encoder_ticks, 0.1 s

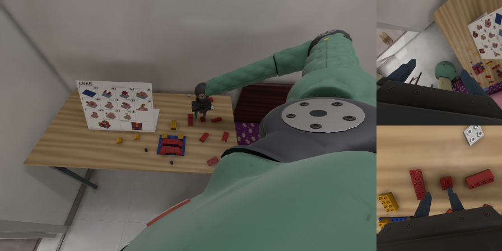R joints 60 76 -99 111 67 -58 75, 550 -499 776, 0 0 -100, -53 -85 0, 40. L joints 109 57 -95 107 103 -98 50, 733 322 1316, 0 0 -100, 0 -100 0, 110. Torso joints 802. Head -39 54. Camera 118 -48 1551, 45 -37 -82, -63 -78 0
2729,2910,927,3315,2806,1387,2899,40,3285,2700,972,3264,3216,937,2616,110,802,1603,2667

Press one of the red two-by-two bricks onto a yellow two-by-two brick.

2737,2922,909,3299,2816,1406,2864,40,3284,2700,971,3264,3215,939,2616,110,804,1604,2667
